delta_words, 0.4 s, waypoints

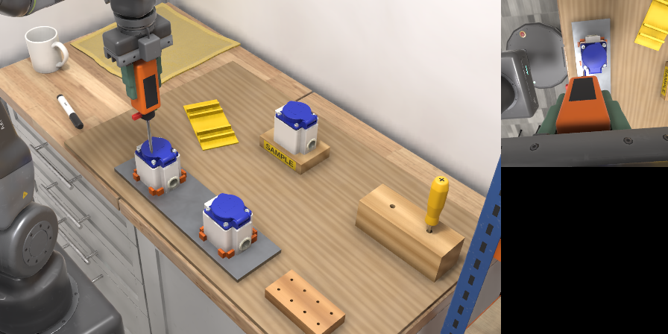R -185 710 1004, 1 100 -1, 75 0 67, 42. Base. Camera 991, 1 67 74, 100 -1 0

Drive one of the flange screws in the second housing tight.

R down 5 tipaway 0 close 10 B500500500
